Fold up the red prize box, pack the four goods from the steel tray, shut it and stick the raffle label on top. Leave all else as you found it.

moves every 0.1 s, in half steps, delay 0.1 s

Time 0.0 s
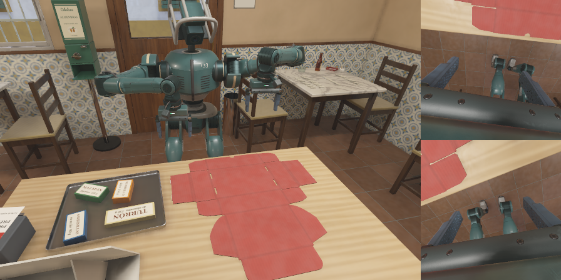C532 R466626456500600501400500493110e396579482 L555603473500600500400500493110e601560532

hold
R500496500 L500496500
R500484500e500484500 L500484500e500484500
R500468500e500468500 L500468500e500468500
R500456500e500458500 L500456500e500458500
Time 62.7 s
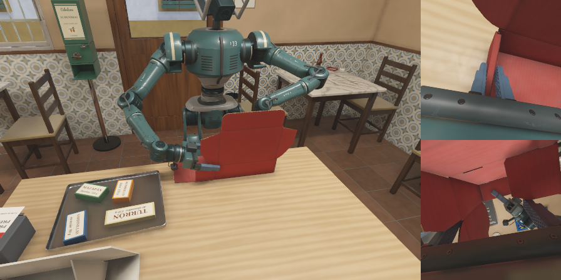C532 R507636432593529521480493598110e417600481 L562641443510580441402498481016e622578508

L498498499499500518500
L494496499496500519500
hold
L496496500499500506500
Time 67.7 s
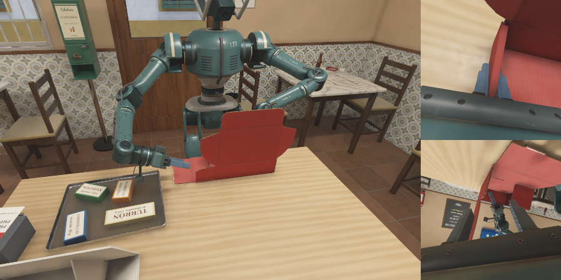C532 R480631416587543526455545577060e419591474 L563647443511581443402500480009e621580508

R500520472444470504460
R505522475444470504460
R509524477447472503463
R512526477447472503500e518492490
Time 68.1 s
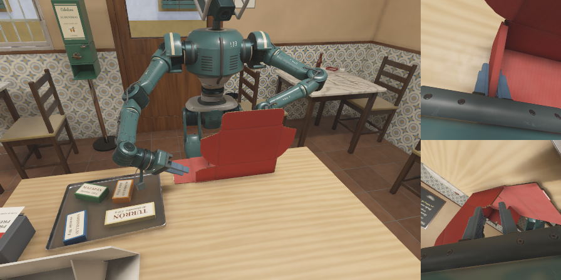C532 R480636410580555525440569541024e427589469 L563647443511581443402500480009e620580508

R513528478445470502500e515494495
R515528479445470502500e510500499
R519526484450474502500 L500502500
R533520499470484503500
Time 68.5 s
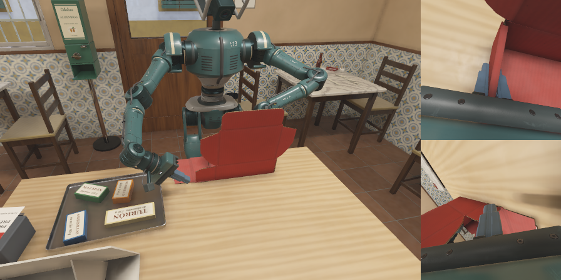C532 R483642405574565517435576496000e431588468 L563647443511581443402500480009e620580508

R545516515
R544512528498500499500
R532508536
R510504546500502496500
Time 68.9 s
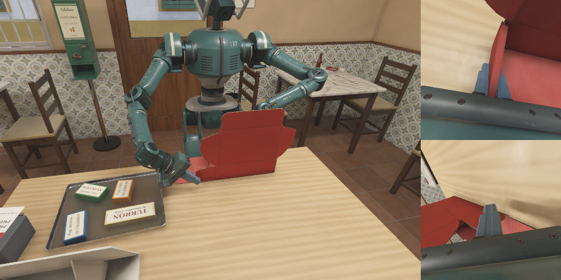C532 R492645409573567515435574487000e429591470 L563647443511581443402500480009e620580508

R493500554500500493500
R494498557489500496500
R506498557476500502500e428498546
R516500551470502508500e439486536
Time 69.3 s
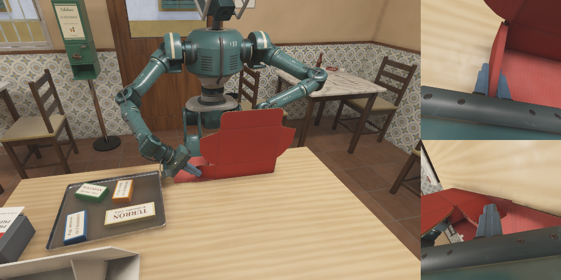C532 R492645421575566510436575482000e417595478 L562647443511582443402500481009e621580508

R521500538470504515500e459484522
R525500532471504518500e474484512
R527498528473504519500
R527498521475508522500
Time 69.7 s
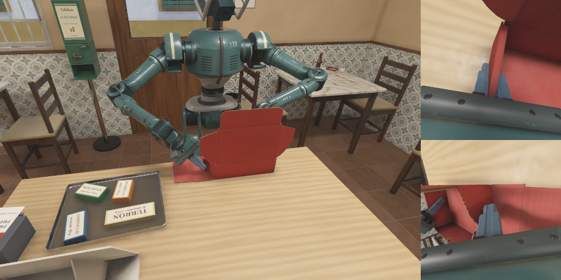C532 R497645429567574491428561468000e406591484 L562647443511581443402500481009e621580508

R527500514478510524500
R527500509480512525500
R529500506479512527500
R531500502479514527500
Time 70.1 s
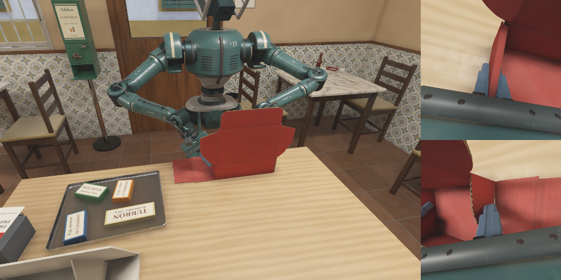C532 R503645432550582473415540465000e408589481 L563647443511582443402500481009e621580508

R534500497480514525500
R539500489485514521500
R543500479488512516500
R542502469493508512500
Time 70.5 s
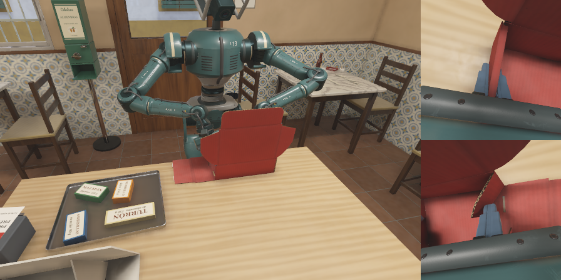C532 R511644431532585458407520470000e420593475 L563647443512582443402500480009e621580508

R539502465498504508500
R524502475
hold
hold
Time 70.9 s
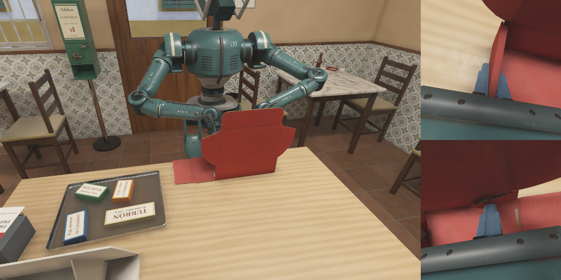C532 R518645425526585455405515472000e431594471 L563647443512582443402500480009e620580508

R500500500
R501496503
R495472520e488486497 L498502503
R490448540e479476497 L497502510
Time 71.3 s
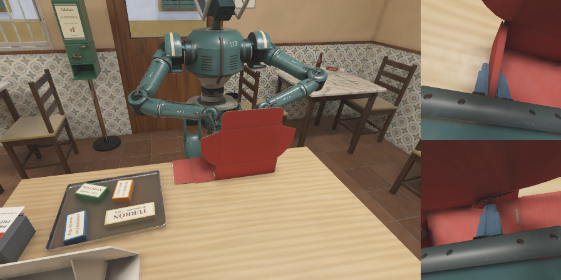C532 R517644426527585455405515472000e431594471 L563647443512581443402500480009e620580508

R486438547 L496502514
R480440549501498498500 L497502512
R459456545508494491500 L498502511
R437472544514490480500 L498502511
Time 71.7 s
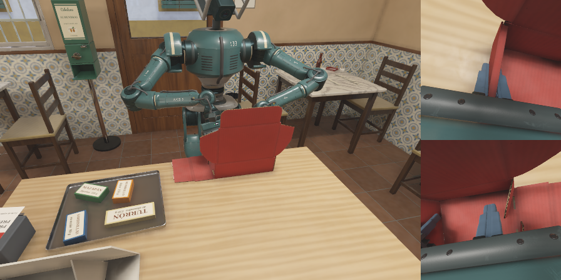C532 R513631436529585456406517471000e425589471 L562647446511581443402500480009e621580508

R423486543517486475500 L497502510498502499500
R414492542520486475500 L498502511
R415494540521486473500
R418496540519486472500
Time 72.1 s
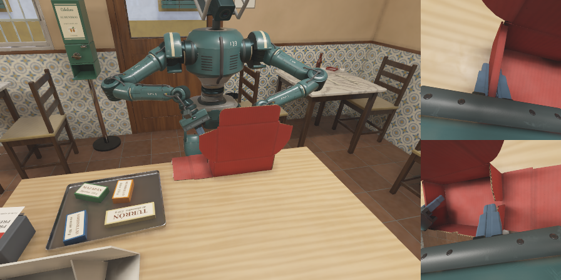C532 R496627446547583471414538467000e402584484 L562647448511581443402500481009e621581509

R425506536519494472500
R435516531520502475500
R443528529521512477500
R451538527521518477500
